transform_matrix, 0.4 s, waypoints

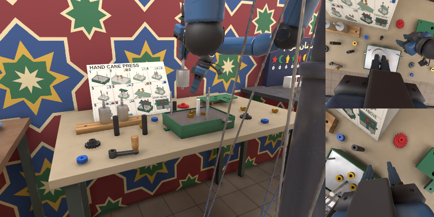R 515 -36 132, 24 24 -94, 71 -71 0, 42. L 415 86 305, 34 0 -94, 0 -100 0, 8. Base. Camera -348 511 337, 88 -38 -29, -40 -92 -2
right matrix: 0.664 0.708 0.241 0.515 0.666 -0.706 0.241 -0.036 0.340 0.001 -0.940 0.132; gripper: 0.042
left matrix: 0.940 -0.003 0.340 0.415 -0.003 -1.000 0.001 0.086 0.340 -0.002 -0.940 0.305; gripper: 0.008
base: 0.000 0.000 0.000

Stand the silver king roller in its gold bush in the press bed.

right matrix: 0.663 0.708 0.242 0.515 0.666 -0.706 0.241 -0.036 0.341 0.001 -0.940 0.132
left matrix: 0.940 -0.005 0.341 0.403 -0.005 -1.000 -0.001 0.046 0.341 0.000 -0.940 0.247; gripper: 0.000
